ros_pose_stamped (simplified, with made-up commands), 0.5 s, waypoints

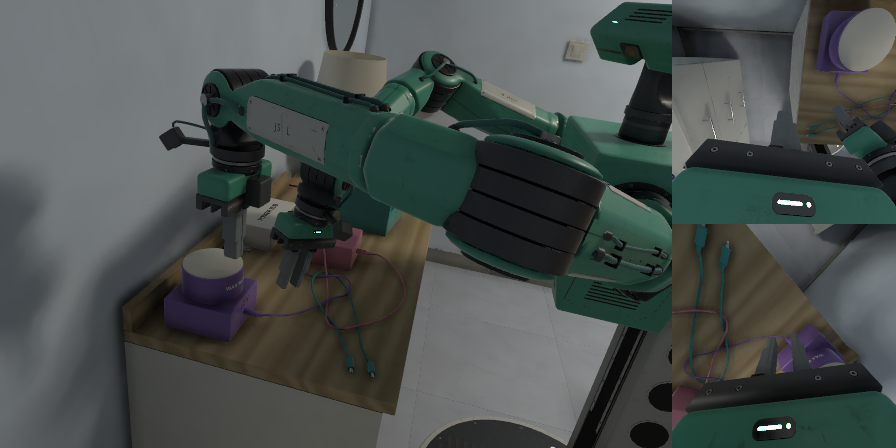R 582 243 129, 18 14 -97, 53 82 22, 20. L 620 390 251, 0 1 -100, -11 -99 -1, 0. Base. Camera 349 959 588, 20 -89 -41, -96 -27 12
right_pose: {position: {x: 0.5819, y: 0.2427, z: 0.1291}, orientation: {x: 0.285, y: 0.951, z: 0.096, w: 0.068}}
right_gripper: {position: 0.0201}
left_pose: {position: {x: 0.6204, y: 0.3898, z: 0.2510}, orientation: {x: -0.998, y: 0.055, z: -0.001, w: 0.004}}
left_gripper: {position: 0.0000}
base: {forward: 0.0000, left: 0.0000, turn_left: 0.000}

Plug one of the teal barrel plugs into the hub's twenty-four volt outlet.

right_pose: {position: {x: 0.4643, y: 0.2625, z: 0.0757}, orientation: {x: 0.487, y: 0.872, z: 0.039, w: -0.029}}
right_gripper: {position: 0.0277}
left_pose: {position: {x: 0.6206, y: 0.3897, z: 0.2511}, orientation: {x: -0.998, y: 0.055, z: -0.001, w: 0.002}}
base: {forward: 0.0002, left: 0.0000, turn_left: 0.000}
